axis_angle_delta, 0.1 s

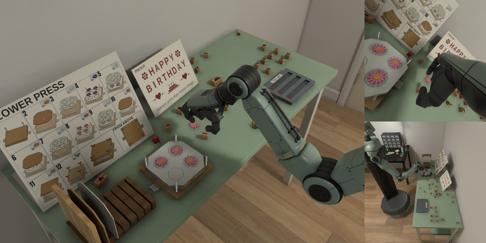R 412 499 67, 4 -3 -100, 59 81 0, 26, tips 22 25 129, 22 88 131, 8 52 89, -13 48 79. Base. Camera -359 512 823, 72 4 -69, 5 -100 -1

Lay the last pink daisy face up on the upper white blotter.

position: 4.2 -0.8 -0.9; rotation: 0.17 -0.15 0.97 3.1; gripper: 2.7; index: 0.0 0.0 0.0; middle: 0.0 0.0 0.0; ring: 0.0 0.0 0.0
base: 0.0 0.0 0.0
